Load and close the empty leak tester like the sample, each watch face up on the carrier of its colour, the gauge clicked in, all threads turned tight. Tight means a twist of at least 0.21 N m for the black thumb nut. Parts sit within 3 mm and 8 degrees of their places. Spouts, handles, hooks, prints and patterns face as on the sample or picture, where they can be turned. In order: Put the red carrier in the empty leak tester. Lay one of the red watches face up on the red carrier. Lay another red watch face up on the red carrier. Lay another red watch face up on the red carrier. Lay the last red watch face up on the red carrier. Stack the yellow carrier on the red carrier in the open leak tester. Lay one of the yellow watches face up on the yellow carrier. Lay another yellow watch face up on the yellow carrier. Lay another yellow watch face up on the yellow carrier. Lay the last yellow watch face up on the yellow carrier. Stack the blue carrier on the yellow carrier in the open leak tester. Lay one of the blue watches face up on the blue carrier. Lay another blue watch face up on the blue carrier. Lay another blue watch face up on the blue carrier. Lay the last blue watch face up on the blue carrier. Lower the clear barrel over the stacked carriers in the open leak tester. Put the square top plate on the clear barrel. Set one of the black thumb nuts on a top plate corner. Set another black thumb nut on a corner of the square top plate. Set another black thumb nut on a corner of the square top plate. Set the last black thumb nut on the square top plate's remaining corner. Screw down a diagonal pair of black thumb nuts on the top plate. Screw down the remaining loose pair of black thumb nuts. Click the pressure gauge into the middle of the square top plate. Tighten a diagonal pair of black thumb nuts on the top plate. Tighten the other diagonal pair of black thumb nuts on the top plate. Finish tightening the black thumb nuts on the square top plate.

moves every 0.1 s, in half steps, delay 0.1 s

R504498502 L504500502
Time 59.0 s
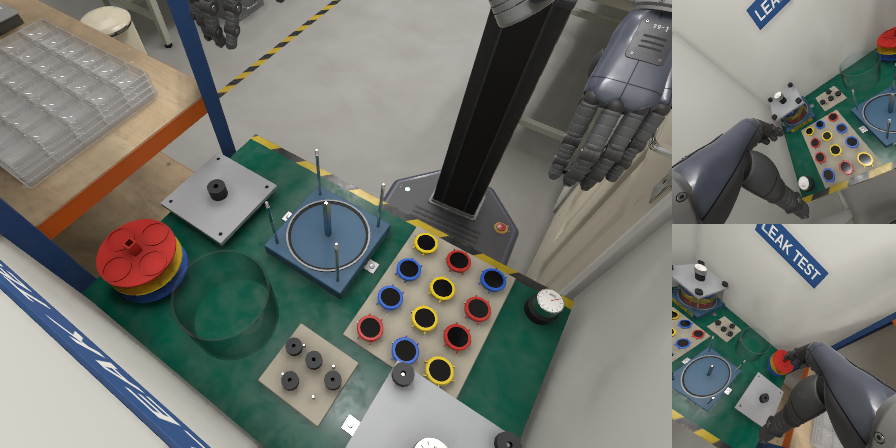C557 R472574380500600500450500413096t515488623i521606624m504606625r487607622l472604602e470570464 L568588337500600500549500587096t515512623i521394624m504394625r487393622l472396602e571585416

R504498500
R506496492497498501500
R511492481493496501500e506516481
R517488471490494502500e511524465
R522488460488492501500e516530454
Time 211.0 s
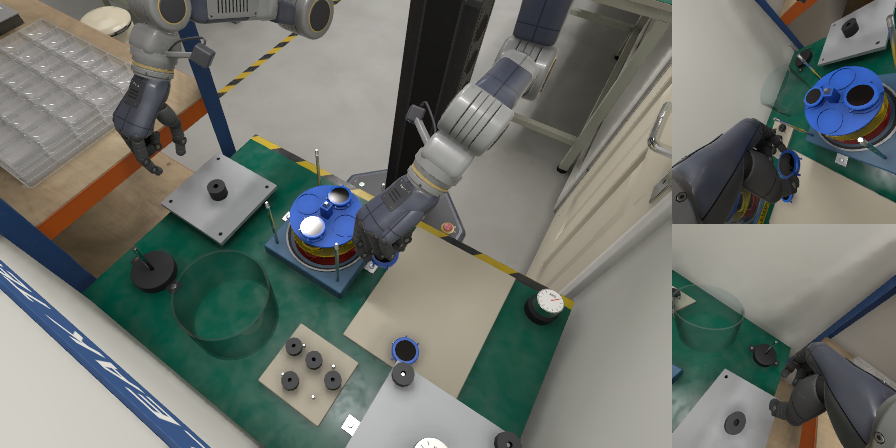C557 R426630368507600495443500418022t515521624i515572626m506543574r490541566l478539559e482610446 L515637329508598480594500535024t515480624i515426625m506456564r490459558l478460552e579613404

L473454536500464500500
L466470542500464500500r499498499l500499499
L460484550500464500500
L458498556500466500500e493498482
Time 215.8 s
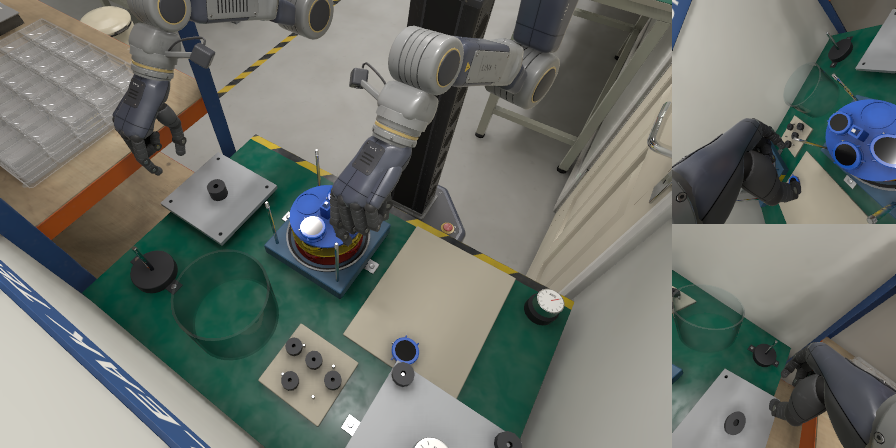C557 R426630368507600495443500418022t515521624i515572626m506543574r490541566l478539559e482610446 L510627329515596477581502559035t515488624i515419626m506457574r490459566l478461560e577613398

L538540429489534495500
L535560441489534495500
L529572449489536495500
L528578451489536495500
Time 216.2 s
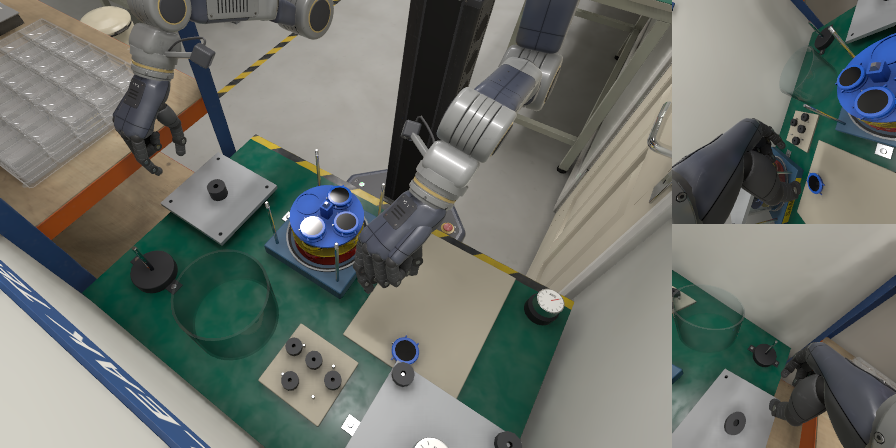C557 R426630368507600495443500418022t515521624i515572626m506543574r490541566l478539559e482610446 L518636313511594467593502536035t515488624i515419626m506457574r490459566l478461560e579612396

L527580453488536497500
L526576457490534498500
L522564466493526497500
L514550478495516498500
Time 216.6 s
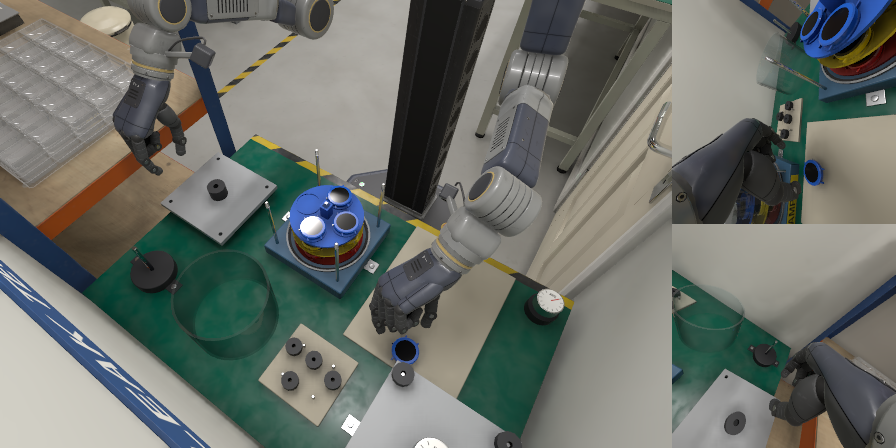C557 R426630368507600495443500418022t515521624i515572626m506543574r490541566l478539559e482610446 L523653302503591459599501510035t515488624i515419626m506457574r490459566l478461560e580612392

L506530492496508498500
L502510501
hold
hold
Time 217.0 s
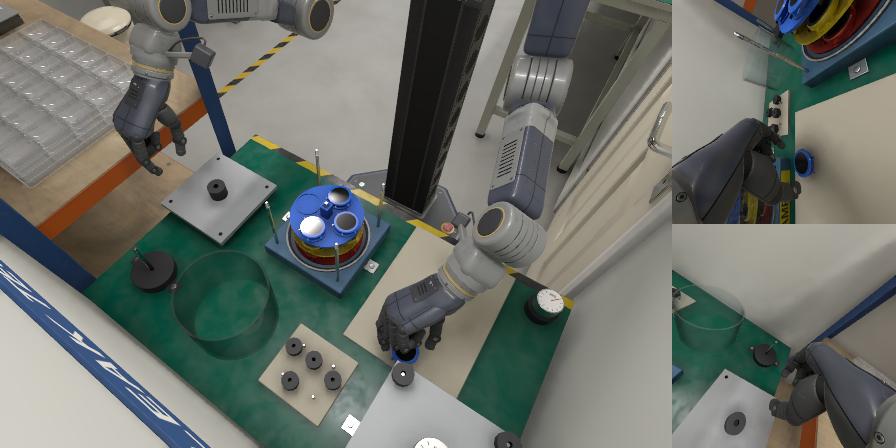C557 R426630368507600495443500418022t515521624i515572626m506543574r490541566l478539559e482610447 L525660298501590456600500502035t515488624i515419626m506457574r490459566l478461560e580611389

hold
hold
L500508500500502500500t500497500i500503500
L502518501t501493499i501507499m500500498r500500498l500499498
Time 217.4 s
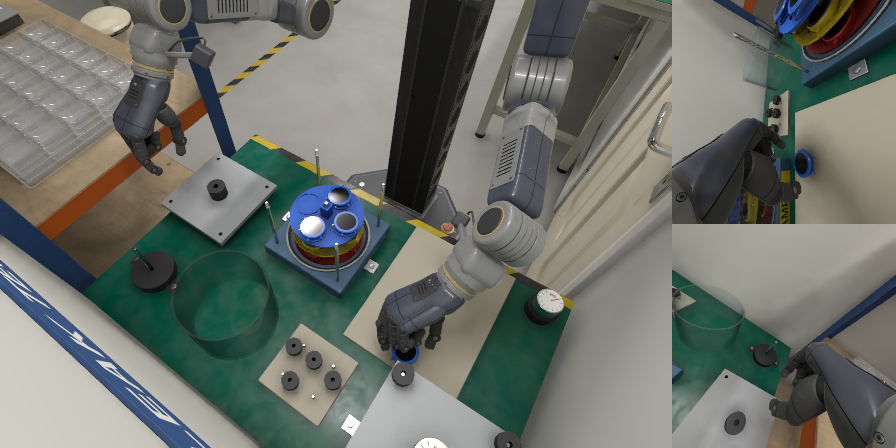C557 R426630368507600495443500418022t515521624i515572626m506543574r490541566l478539559e482610447 L525661298501590456600500502035t515488624i515419626m506457574r490459566l478461560e580611389

L501522503t500498500i500502500m500499500r500501500l501500500
L501524503i500499500m500500501r500500501
L501520503r500500501l500500501
L500514500t500501500
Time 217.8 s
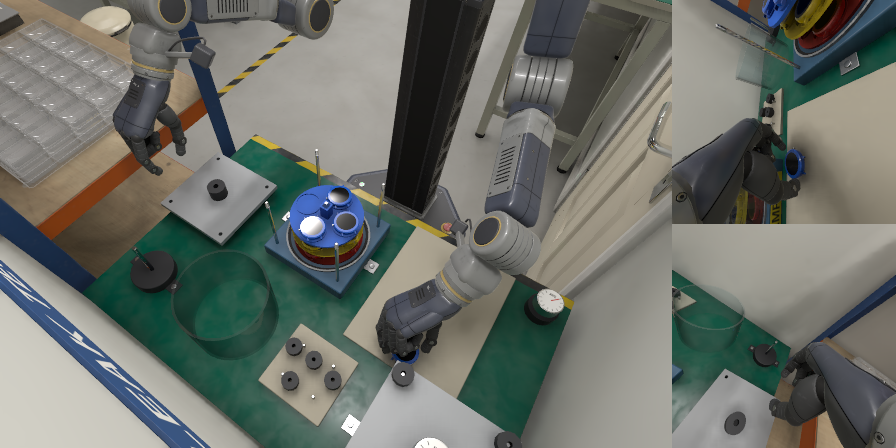C557 R426630368507600495443500418022t515521624i515572626m506543574r490541566l478539559e482610446 L525666298501590456600500502031t515485624i515421626m506456574r490460566l479461560e580611389

L499508502
hold
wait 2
Lt500495500i500505500
hold
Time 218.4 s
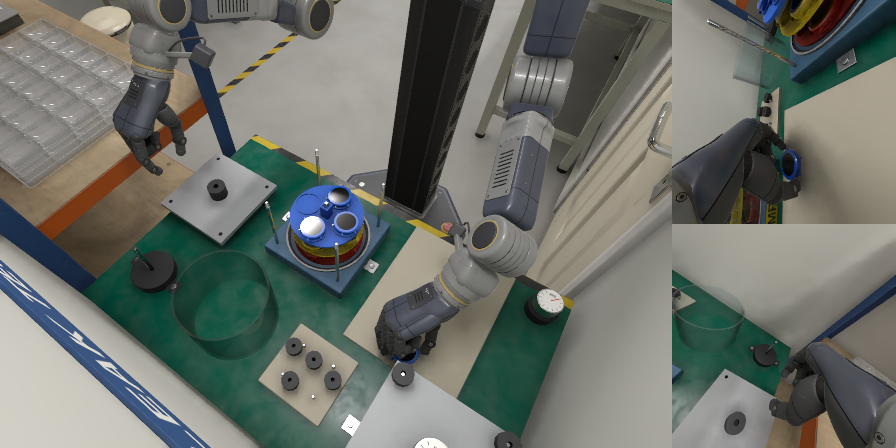C557 R426630368507600495443500418022t515521624i515572626m506543574r490541566l478539559e482610447 L525667298501590456600500502031t515485624i515421626m506457574r490460566l478461560e580611388

Lt500495500i500506500
Lt500499500i500502500
Lt501495499i501507499m500500499r500500499l501500499
Lt501489498i501512498m500500497r500500497l501500497
Lt501485497i501515497
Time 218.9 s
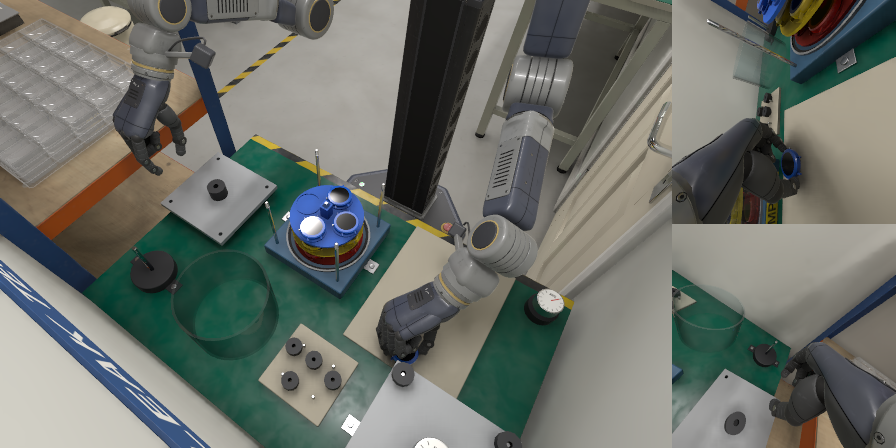C557 R426630368507600495443500418022t515521624i515572626m506543574r490541566l478539559e482610446 L525667298501590456600500502026t515482624i515426626m506457574r490460565l479461559e580611388

Lm500500497r500500497l501500497
L502488501t501485498i502515497m500500497r500500497
L502472501m500500497r500500497l500500498
L496450509500496500500m500500497r500500497l500500498
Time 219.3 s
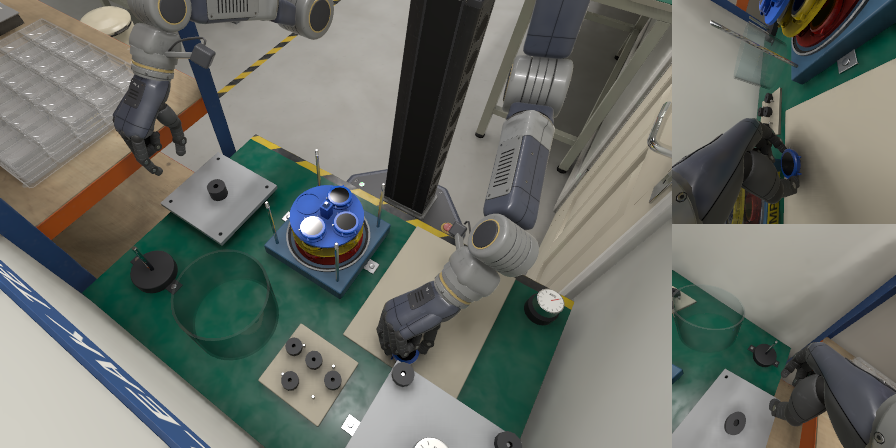C557 R426630368507600495443500418022t515521624i515572626m506543574r490541566l478539559e482610446 L525666298501590456600500502024t515481624i515426625m506457569r490460561l479461556e580611388

L486426522500488500500
L478408534500482500500m500500497r500499497l500499498
L473404541500476500500
L470404544500474500500m500500497l500499498
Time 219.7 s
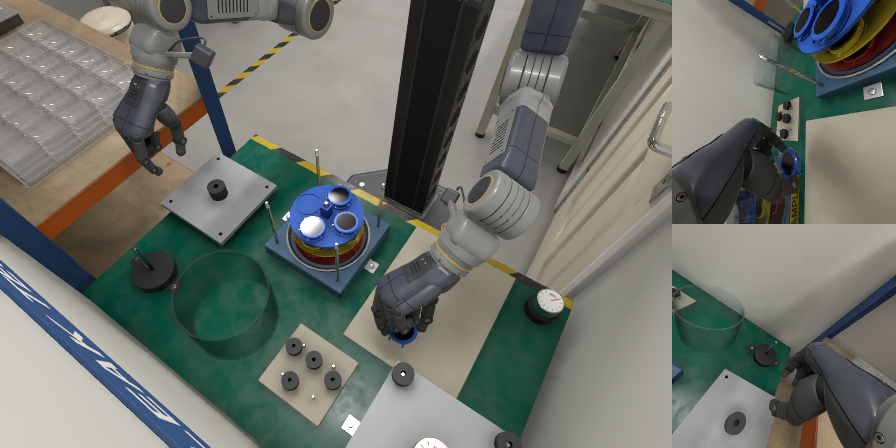C557 R426630368507600495443500418022t515521624i515572626m506543574r490541566l478539559e482610447 L522649303505590456599500512024t515481625i515426626m507457566r490459558l479460553e580612393

L469404545500472500500m500499498r500499499
L464414552500470500500
L456432566500470500500
L448456578500470500500t500485497m500499499r499499499l500499499
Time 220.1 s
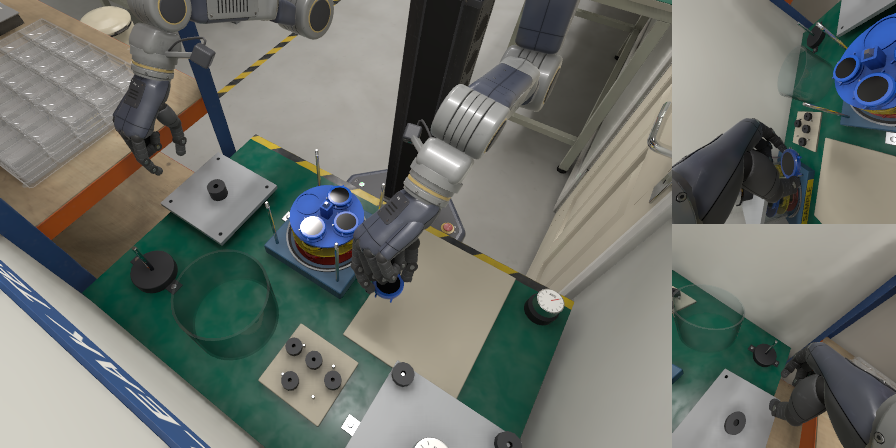C557 R426630368507600495443500418022t515521624i515572626m506543574r490541566l478539559e482610446 L515630314515590458594500533025t515481625i515426626m507456564r490458557l478459552e578612396

L441480588500470500500e493500497
L438494591500472500500
L441498590500472500500
L441500590502472501500
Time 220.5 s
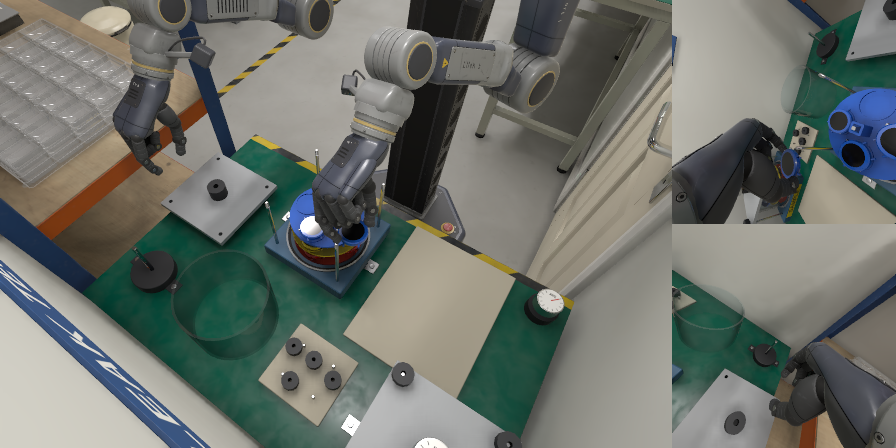C557 R426630368507600495443500418022t515521624i515572626m506543574r490541566l478539559e482610446 L502626333523590462585500552025t514481624i515426626m506455563r490458556l478458551e576612396

L441500590502472501500
L440502587499472502500
L443508584499474502500
L458522565500480500500
